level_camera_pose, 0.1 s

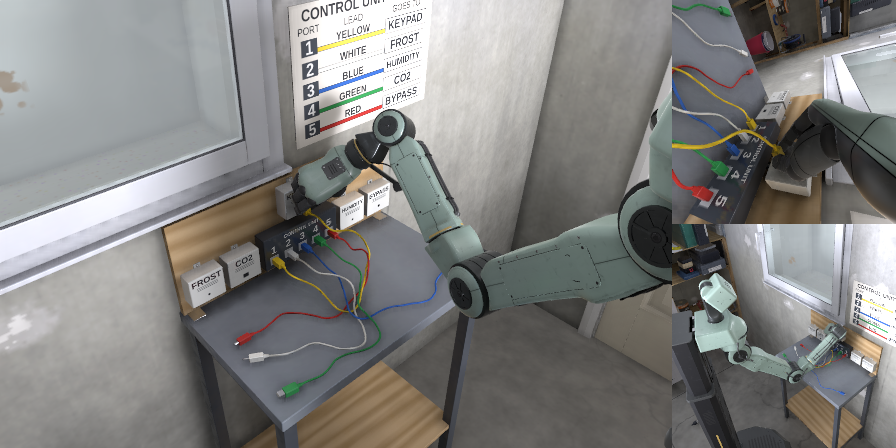R -73 659 1004, -42 77 47, -76 -2 -64, 0, tips 21 44 148, 22 71 150, 8 54 76, -13 52 67. Base. Camera 834, -1 58 82, 100 1 0
R482665501458577547424498436000t500500500i500500500m500500500r500500500 B500500500

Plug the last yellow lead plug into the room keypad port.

R481665503458577548423498436000t503536483i506464482
